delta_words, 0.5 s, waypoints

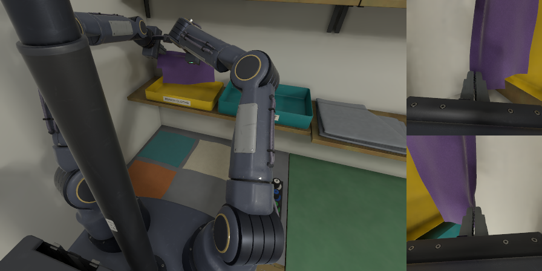R -2 286 890, 27 56 78, 18 -83 53, 2. L -172 284 948, 27 55 79, -18 83 -52, 2. Base. Camera 819, 1 62 78, 100 -1 0

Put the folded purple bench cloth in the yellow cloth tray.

R right 12 down 31 away 46 tipnear 2 tipleft 1 close 2 L right 12 down 32 away 46 tipnear 3 tipleft 1 open 2
